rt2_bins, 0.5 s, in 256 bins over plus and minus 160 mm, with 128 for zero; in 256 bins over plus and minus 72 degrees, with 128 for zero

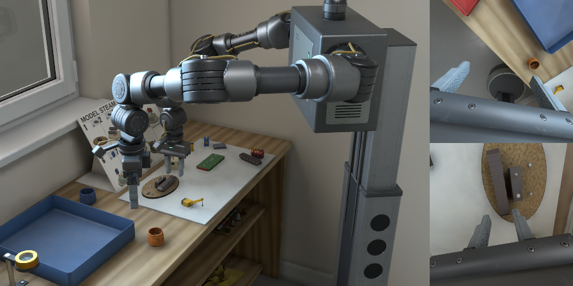R 497 -309 58, 0 0 -100, 87 -49 0, 40. L 612 215 275, 0 0 -100, 0 -100 0, 110. Base. Camera 529 1555 1034, -9 -90 -42, -100 9 0

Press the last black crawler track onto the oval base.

0 47 100 139 128 129 165 163 128 128 128 128 128 128 0 128 128 128
